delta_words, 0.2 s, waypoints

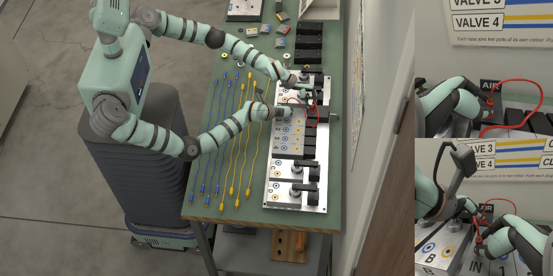R 119 1540 1236, 23 71 67, 94 0 -33, 2, tips 11 28 104, 14 49 105, 6 37 53. L 218 1539 1240, 23 71 -67, -95 0 -32, 3, tips 11 -28 105, 16 -48 106, 5 -38 53. Base. Camera 1615, -11 80 59, 99 13 0

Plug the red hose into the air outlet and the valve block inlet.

R right 1 down 2 tipnear 1 close 2t501507498i502493498m500500501 L right 1 tipaway 0 close 3t501492498i500509496m500500500
